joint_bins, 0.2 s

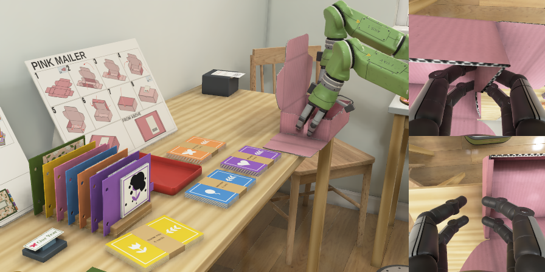R joints -8 -21 67 66 121 147 42, 459 -141 860, 0 1 -100, 5 100 1, 22, tips 19 -23 147, 18 15 143, -18 15 143, -18 -22 146. L joints -19 -35 60 79 24 -99 -41, 467 90 804, 38 -2 -92, 1 100 -1, 0, tips 17 7 144, 18 -6 144, -18 -5 143, -18 7 144. Torso joints 689. Base. Camera 124 1471 1278, 41 -84 -34, -89 -45 2

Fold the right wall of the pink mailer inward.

128 128 129 127 127 129 127 78 128 128 128 128 131 129 128 131 129 128 128 128 128 128 128 128 128 128 128 0 128 128 128 128 128 128 128 128 128 128 128 128 128 128 128 128
